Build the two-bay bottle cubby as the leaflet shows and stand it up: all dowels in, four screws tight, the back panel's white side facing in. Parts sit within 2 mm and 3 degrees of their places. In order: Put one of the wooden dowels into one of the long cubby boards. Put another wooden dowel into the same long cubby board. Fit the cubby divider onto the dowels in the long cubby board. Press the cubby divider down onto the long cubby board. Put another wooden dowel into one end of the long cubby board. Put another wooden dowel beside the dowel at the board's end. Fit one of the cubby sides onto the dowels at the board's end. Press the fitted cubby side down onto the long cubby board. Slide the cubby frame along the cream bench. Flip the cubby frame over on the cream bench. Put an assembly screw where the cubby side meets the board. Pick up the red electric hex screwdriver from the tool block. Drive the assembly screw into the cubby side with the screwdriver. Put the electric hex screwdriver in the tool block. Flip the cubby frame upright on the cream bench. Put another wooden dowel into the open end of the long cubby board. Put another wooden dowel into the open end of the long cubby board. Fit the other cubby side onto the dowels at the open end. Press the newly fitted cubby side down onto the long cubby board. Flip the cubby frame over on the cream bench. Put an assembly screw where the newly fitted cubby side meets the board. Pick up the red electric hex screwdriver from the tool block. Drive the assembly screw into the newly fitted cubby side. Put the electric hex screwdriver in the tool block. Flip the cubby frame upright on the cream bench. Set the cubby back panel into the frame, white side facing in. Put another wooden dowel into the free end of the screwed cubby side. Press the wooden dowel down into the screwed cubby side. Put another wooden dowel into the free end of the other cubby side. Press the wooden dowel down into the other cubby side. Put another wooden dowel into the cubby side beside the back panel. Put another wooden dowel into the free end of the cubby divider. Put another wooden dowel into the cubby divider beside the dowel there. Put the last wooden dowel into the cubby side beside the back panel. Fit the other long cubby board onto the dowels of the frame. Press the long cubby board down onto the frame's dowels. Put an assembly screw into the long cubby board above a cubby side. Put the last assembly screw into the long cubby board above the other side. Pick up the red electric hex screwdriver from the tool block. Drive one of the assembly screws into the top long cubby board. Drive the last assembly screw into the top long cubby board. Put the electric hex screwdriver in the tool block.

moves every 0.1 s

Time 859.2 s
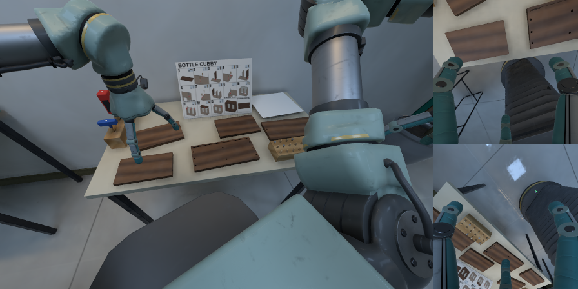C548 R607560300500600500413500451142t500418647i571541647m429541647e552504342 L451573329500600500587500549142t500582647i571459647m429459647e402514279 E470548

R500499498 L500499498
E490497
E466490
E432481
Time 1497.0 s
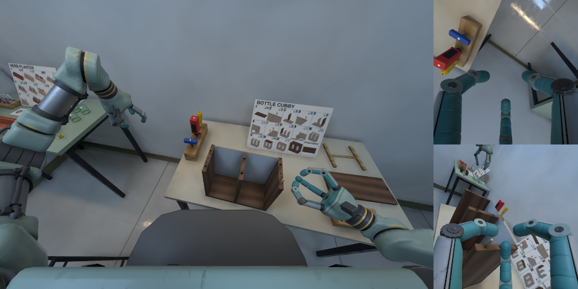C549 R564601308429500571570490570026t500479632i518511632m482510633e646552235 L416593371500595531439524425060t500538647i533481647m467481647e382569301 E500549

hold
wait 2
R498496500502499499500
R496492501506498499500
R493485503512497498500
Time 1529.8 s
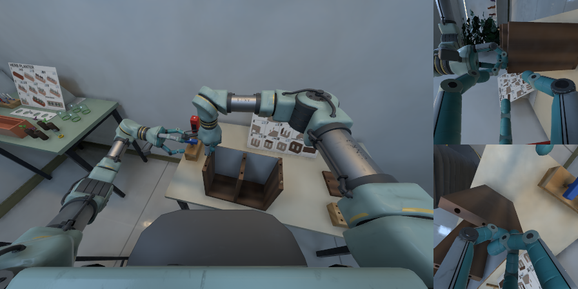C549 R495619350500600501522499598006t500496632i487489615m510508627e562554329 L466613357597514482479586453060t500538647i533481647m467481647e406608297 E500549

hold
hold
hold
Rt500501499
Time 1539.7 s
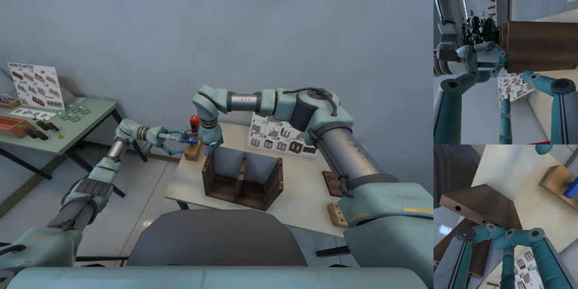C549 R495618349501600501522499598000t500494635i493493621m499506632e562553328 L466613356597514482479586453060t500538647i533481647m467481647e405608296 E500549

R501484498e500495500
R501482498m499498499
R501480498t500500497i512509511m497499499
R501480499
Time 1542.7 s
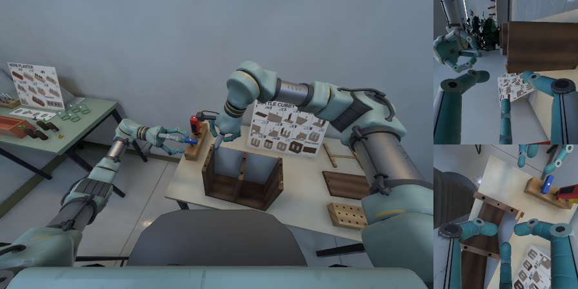C549 R504596342470595511536501593030t500477633i520511633m480512633e587552322 L465613356597514482479586453060t500538647i533481647m467481647e405608296 E500549

R530493477503509521500
R531497477503508521500
R530499476502508522500
R529501476502508522500
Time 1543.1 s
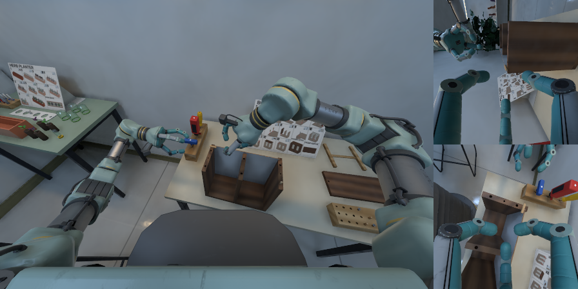C549 R513595336450585518544507590030t500477633i520511633m480512633e605564312 L465614356597514482479586453060t500538647i533481647m467481647e406608296 E500549

R528504476501508522500
R527505476501507522500
R526507477501507522500
R525508477501506522500
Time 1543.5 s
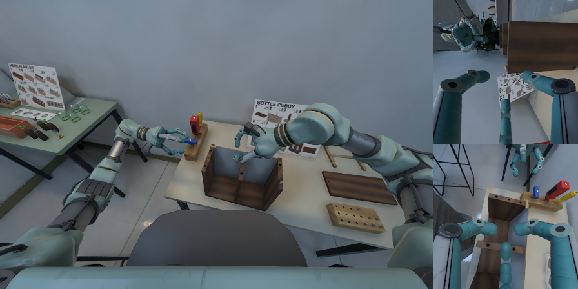C549 R520597329433571524548516586030t500477633i520511633m480512633e620576295 L465613357597514482479586453060t500538647i533481647m467481647e406608297 E500549

R523509478500506522500
R521510479500506522500
R518511480499505522500
R514512481499505523500
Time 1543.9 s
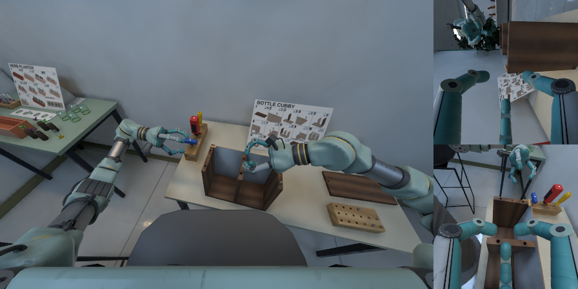C549 R526600323420553528548528583030t500477633i520511633m480512633e632582274 L465613357597514482478586453060t500538647i533481647m467481647e405608297 E500549

R510513483499504523500
R506513486499504523500
R500513490499504523500
R494513494499504522500
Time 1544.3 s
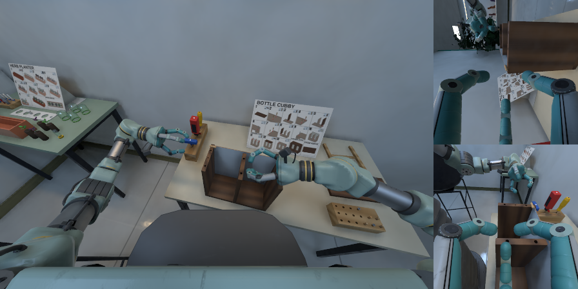C549 R528604319410532531542541581030t500477633i520511633m480512633e636585259 L465613357597514482478586453060t500538647i533481647m467481647e405608297 E500549

R485513499499504521500
R479511502499503518500
R481507503499502513500
hold
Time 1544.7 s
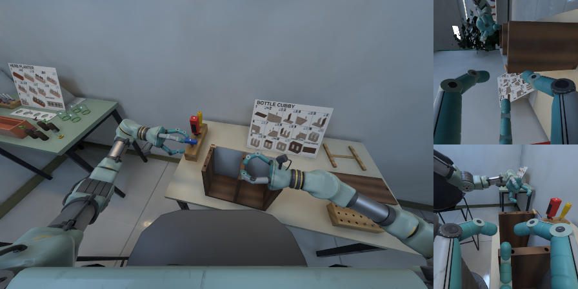C549 R522607319407515533536549579030t500477633i520511633m480512633e632596255 L465613357597514482478586453060t500538647i533481647m467481647e406608297 E500549

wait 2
R499499498
hold
Lm499500500
Lt500506502i506497502m494497502
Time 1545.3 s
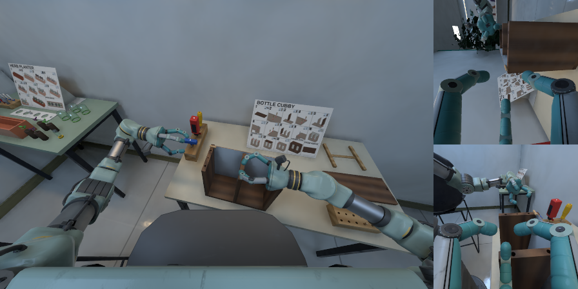C549 R522607319407514533536550579030t500477633i520511633m480512633e630598255 L465613357597514482479586453060t500538647i533481647m467481647e406608297 E500549

Lt500521504i518490503m482490503
Lt500532503i530483502m470482502
Lt500535498i532482498m468481498
Lt500524496i522487496
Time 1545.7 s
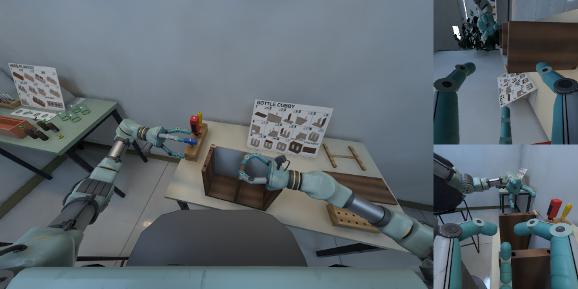C549 R522607319407514533536550579030t500477633i520511633m480512633e630598255 L465613357597514482479586453123t500569650i560466650m440465650e406608297 E500549

Lt500514497
Lt500506498
hold
L500498499501501501500t500494500i496502500m503502500
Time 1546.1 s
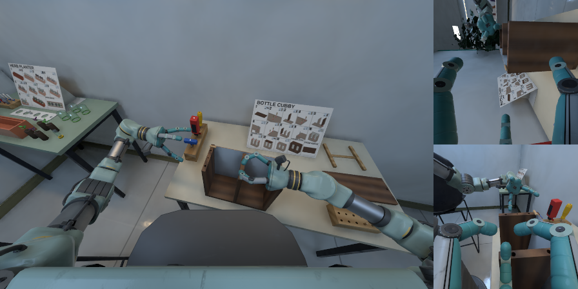C549 R522607319407514533536550579030t500477633i520511633m480512633e630598255 L465613357597514482479586453142t500583647i570459646m430459647e406608297 E500549

R499498499 L500495499506502503500t500486500i489506500m510506499
R499498499500500499500 L500492499513503506500i489506500
L501489499519504508500t500490500i490506500m509505499
R499498499 L502488498522505510500t500494500i490506500m510506500
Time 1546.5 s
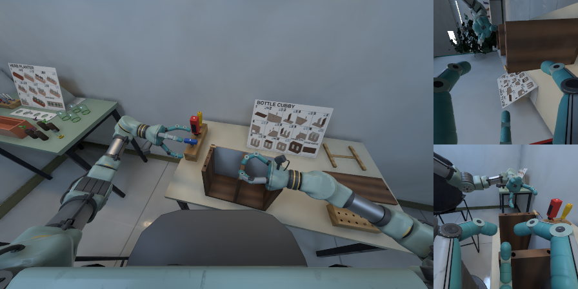C549 R521607319407515533536550579030t500477633i520511633m480512633e631597255 L465612357596521481473589463121t500569647i559466647m440465646e404606298 E500549

L504488498523505510500t500495500i490506500m511506500
L506487498523506510500t500495500i490506500m511506500
L508487498522507510500t500494500i490506500m510506500
L509487498522508510500t500493500i490506500m511506500
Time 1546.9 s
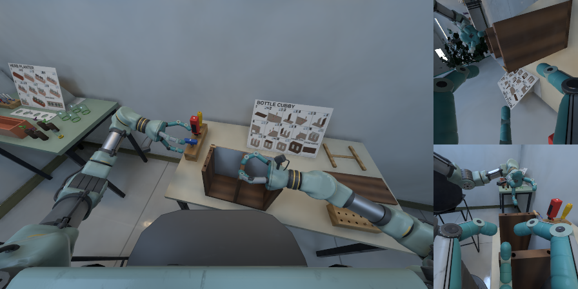C549 R521607319407515533536550579030t500477633i520511633m480512633e631597255 L467609357592535482462592487098t500562647i547473647m453473646e402603299 E500549

L510488498521509511500t500492500i490506498m511506499
L511487498522510511500t500491500i490506494m510506495
L512488498521511511500t500491500i490506490m510506490
L512487498521512511500t500491500i489506488m511506488
